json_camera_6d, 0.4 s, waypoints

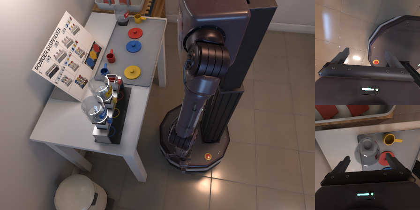R -243 -646 1429, 6 50 87, 98 13 -14, 110. L 148 338 1338, 6 50 87, -2 -87 50, 110. Base. Camera 1807, -6 -50 -87
{"right": {"position": [-0.243, -0.646, 1.429], "rotation": [0.184, -0.857, 0.481, 0.981, 0.132, -0.140], "gripper": 0.110}, "left": {"position": [0.148, 0.338, 1.338], "rotation": [-0.998, 0.047, 0.039, -0.021, -0.866, 0.500], "gripper": 0.110}, "base": [0.000, 0.000, 0.000]}

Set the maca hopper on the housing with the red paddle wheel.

{"right": {"position": [-0.240, -0.623, 1.468], "rotation": [0.185, -0.856, 0.482, 0.981, 0.131, -0.143], "gripper": 0.110}, "left": {"position": [0.148, 0.338, 1.338], "rotation": [-0.998, 0.047, 0.039, -0.021, -0.866, 0.499], "gripper": 0.110}, "base": [0.000, 0.000, 0.000]}
